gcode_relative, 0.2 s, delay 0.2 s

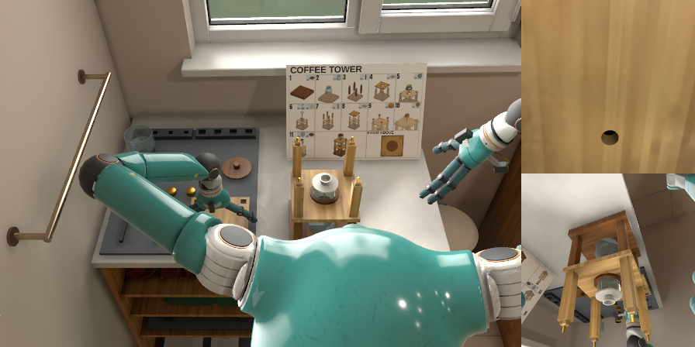R 328 -171 1134, 14 53 -84, -97 24 0, 126, tips 0 -75 146, 12 74 147, -12 74 147. L 376 353 820, 0 -3 -100, 9 -100 3, 126, tips 0 101 127, 12 -101 130, -12 -99 131. Base. Camera -471 95 1971, 67 10 -74, 11 -99 -4

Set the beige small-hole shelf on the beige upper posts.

T2 M100 (thumb) 0.0 -5.9 1.6
T2 M100 (index) 0.0 1.1 0.8
T2 M100 (middle) 0.0 0.6 0.2
